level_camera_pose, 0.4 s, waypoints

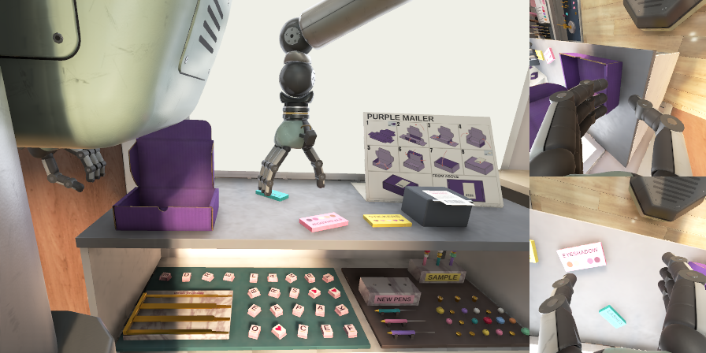R 74 197 629, 3 100 -5, -94 1 -33, 125, tips 0 -72 145, 23 71 147, 0 70 147, -23 71 147. L -399 197 613, 60 80 3, -80 60 -4, 31, tips 0 25 145, 23 -23 146, 0 -23 146, -23 -23 146. Base. Camera 1029, 1 28 96, 100 -4 0
R518549407503600495406501467125t500500500i500500500m500500500r500500500 L400549403560580503420560496031t500500500i500500500m500500500r500500500 B500500500

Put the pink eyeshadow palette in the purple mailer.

R542552411505599490410501457125t500499500r500501500
